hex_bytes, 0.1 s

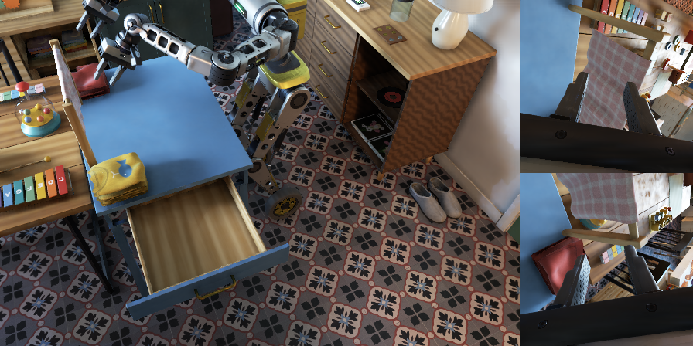R -611 840 1384, -66 70 -28, -65 -71 -27, 42. L -488 849 1124, -60 75 -26, -69 -66 -30, 42. Base. Camera 1949, 0 76 65, 100 0 0

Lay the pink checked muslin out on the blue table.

82D85A85A8008008009757FB87585F7D58058049D5800800800
